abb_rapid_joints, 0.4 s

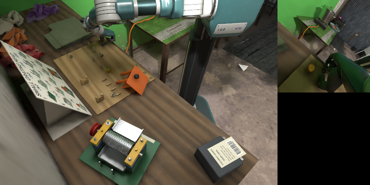R joints 117 79 101 81 30 52 -78, -212 -566 805, -1 1 -100, -67 74 1, 14, tips 17 26 106, 17 67 107, 7 43 74, -10 41 66, -21 39 60. Torso joints 668. Base. Camera 838 -439 1556, -64 4 -77, 8 100 -2
MoveAbsJ [117.1,79.3,100.8,80.7,29.6,52.1,-77.7], vmax, fine, tool0;
g_MoveTo 13.9;
Set_thumb [17.0,26.4,106.3];
Set_index [17.5,67.4,107.4];
Set_middle [6.5,43.3,74.1];
Set_ring [-10.0,40.5,65.9];
Set_little [-21.1,39.0,59.9];
Set_torso [667.7];
Set_base [0.0,0.0,0.0];

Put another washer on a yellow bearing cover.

MoveAbsJ [117.2,79.4,101.1,80.6,29.3,51.9,-77.3], vmax, fine, tool0;
g_MoveTo 5.6;
Set_thumb [16.9,31.4,106.3];
Set_index [17.6,59.1,107.5];
Set_middle [6.5,44.0,73.3];
Set_ring [-10.0,40.6,65.3];
Set_little [-21.6,39.0,60.0];
Set_base [0.0,-0.1,0.0];
